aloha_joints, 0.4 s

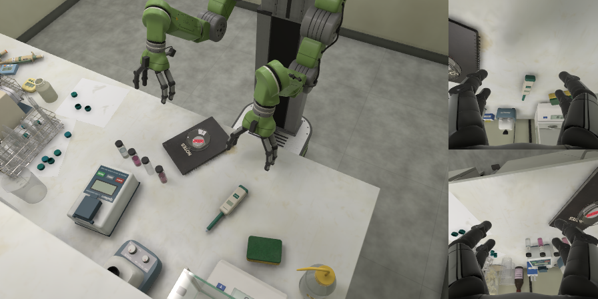R joints 6 -12 59 87 122 145 33, 535 -245 128, 39 -4 -92, 11 99 0, 105, tips 18 -61 147, 18 60 147, -18 61 147, -18 -61 146. L joints -5 32 -14 118 121 146 31, 595 155 96, 41 -3 -91, 9 100 0, 120, tips 18 68 147, 18 -68 147, -18 -68 147, -18 68 147. Torso joints 738. Camera 1068 369 932, -45 -30 -84, -48 88 -5
[-0.084, 0.550, -0.240, 2.065, 2.120, 2.546, 0.547, 0.95, 0.018, 0.068, 0.147, 0.018, -0.068, 0.147, -0.018, -0.068, 0.147, -0.018, 0.068, 0.147, 0.104, -0.207, 1.032, 1.521, 2.130, 2.531, 0.568, 0.84, 0.018, -0.061, 0.147, 0.018, 0.060, 0.147, -0.018, 0.061, 0.147, -0.018, -0.061, 0.146, 0.738]

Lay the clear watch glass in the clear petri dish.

done
